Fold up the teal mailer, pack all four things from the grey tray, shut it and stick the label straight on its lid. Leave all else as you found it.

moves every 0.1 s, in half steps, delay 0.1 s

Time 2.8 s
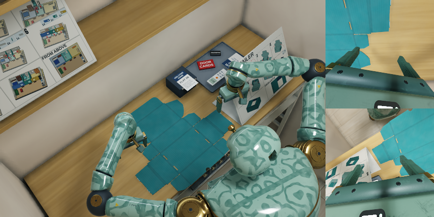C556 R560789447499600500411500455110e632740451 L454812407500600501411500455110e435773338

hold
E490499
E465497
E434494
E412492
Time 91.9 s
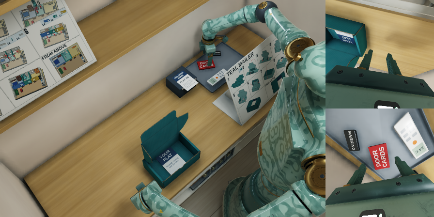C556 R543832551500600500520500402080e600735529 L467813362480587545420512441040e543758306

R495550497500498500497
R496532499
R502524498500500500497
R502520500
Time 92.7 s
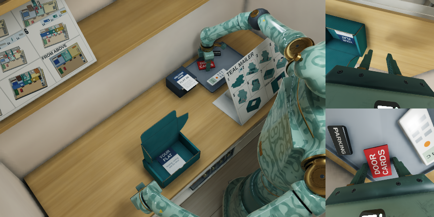C556 R543840551501600499520499402068e594741526 L467813362480587545420513441040e543758306

R500498500500500500497
hold
R500500500500500500497
R502500500
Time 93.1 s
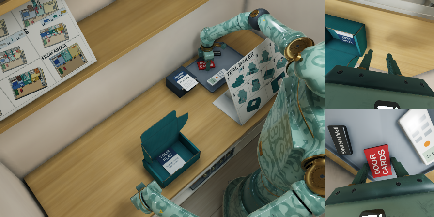C556 R542840551501600499520499402062e594741526 L467813362480587545420513441040e543758306

R502500500500500500497
hold
R500498500500500500497
hold
R500498500500500500497
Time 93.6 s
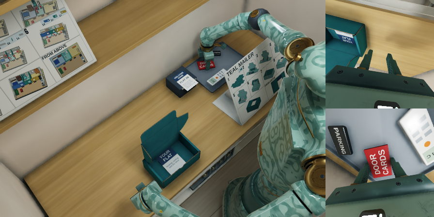C556 R543840551501600499520499402057e594741526 L467813363480587545420513441040e543758306

hold
hold
R502492500
R502458500
R500420498
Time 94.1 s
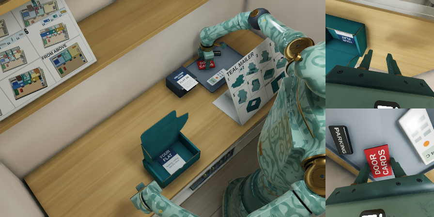C556 R543837551501600500520499402057e596739527 L467813363481587545420513441040e543758306

R497398493
R493394485
R478404459500498500500
R463418432500496500500
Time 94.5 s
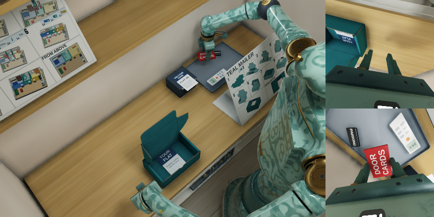C556 R541816547500600500521500402057e604729530 L467813363480587545420513441040e543758306

R449440404500494500500
R440460385498492498500
R434474376498492498500e441502487
R434476376500492500500e432498482
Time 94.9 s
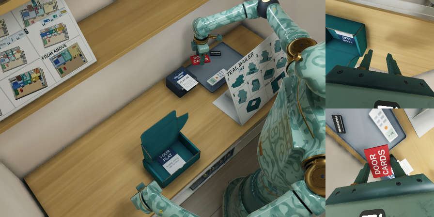C556 R529806525501600500525500403057e597729529 L467813362480587545420513441040e543758306

R436476378500492500500
R444476376498492500500
R462478371498490500500
R487480368500486500500
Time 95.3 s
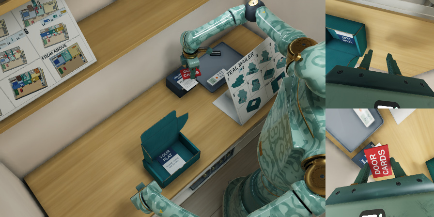C556 R517801495500600500533500405057e583729524 L467813363481587545420513441040e543758306

R523482372500482500500
R554488378498480500500
R576492386498480500500
R585494388498480498500
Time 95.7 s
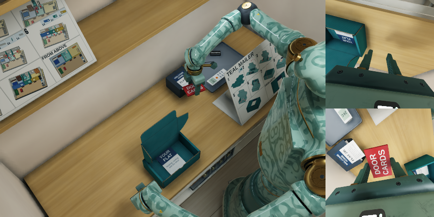C556 R528799469500600500546501411057e577729521 L467813362480587545420513441040e543758306

R583496387498480498500
R572500383500480498500
R538512377500482498500
R501524374498484498500
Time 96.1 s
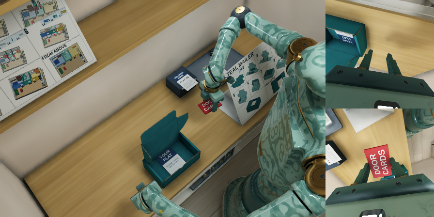C556 R539799448500600501556501417057e566731513 L467813362480587545420512441040e543758306

R469536376498486498500
R447540380498490500500
R428542389498492500500
R414540400498492500500
